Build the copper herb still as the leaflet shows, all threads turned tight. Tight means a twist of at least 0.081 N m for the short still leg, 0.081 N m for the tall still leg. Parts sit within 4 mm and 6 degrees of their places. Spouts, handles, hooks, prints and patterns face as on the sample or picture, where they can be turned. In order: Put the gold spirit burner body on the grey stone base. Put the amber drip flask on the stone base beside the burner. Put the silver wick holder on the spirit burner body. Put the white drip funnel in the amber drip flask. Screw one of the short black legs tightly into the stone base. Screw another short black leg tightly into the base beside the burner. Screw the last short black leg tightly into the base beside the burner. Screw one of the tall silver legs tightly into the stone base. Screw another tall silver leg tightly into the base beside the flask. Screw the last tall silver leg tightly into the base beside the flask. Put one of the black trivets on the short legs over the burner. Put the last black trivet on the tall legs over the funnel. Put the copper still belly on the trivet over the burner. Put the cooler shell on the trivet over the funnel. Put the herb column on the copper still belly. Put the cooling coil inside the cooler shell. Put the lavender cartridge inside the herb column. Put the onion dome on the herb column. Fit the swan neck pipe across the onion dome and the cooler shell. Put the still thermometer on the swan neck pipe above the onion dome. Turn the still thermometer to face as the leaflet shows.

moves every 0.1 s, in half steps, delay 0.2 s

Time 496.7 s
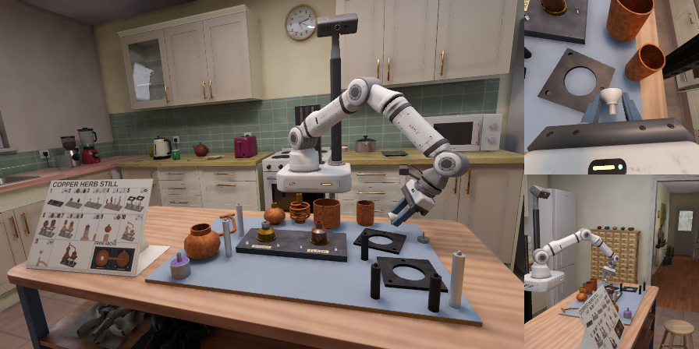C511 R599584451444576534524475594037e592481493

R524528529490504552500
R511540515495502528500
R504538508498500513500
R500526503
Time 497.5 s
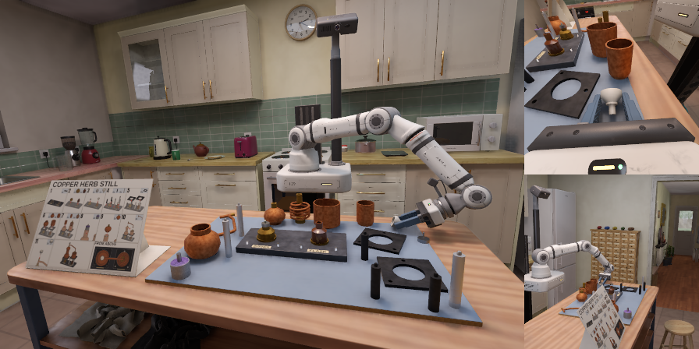C511 R605592458416543532535500594037e609508495

hold
hold
R500506500
R500510500
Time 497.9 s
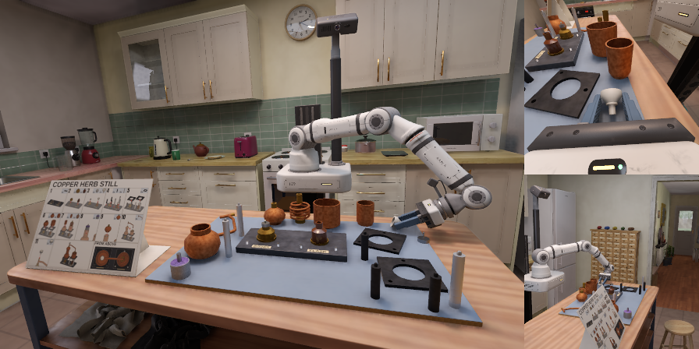C511 R605592458416543532535500594037e609508495

hold
hold
hold
R500500500500500500520
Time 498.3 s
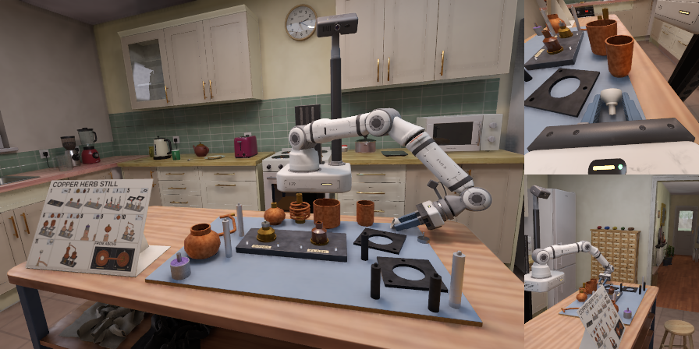C511 R605593458416543532535500594037e610509495

hold
hold
hold
hold
hold
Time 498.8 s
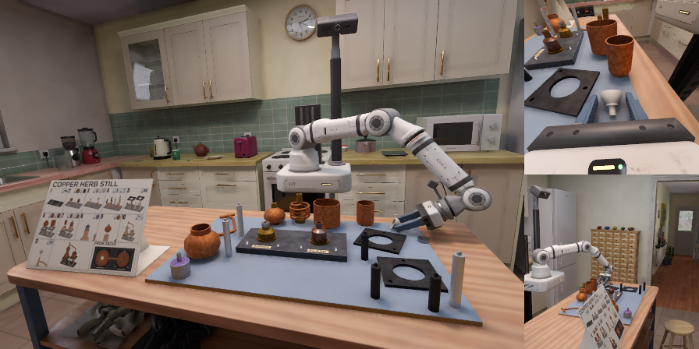C511 R605593458416543532535500594055e609509495

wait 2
R506490499
R513476495
R520466492
R520464492
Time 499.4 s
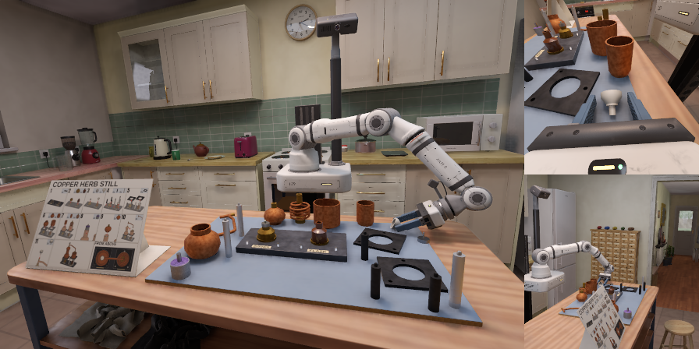C511 R606592458416543532535500594057e610509495

R515472496
R508486499
hold
hold
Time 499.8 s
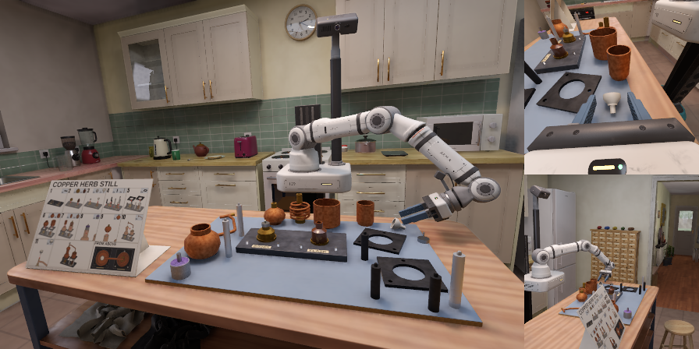C511 R609586457416543532535500594057e610507496

hold
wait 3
R496496499495500487500
R492490501488500472500
R488482504482500453500
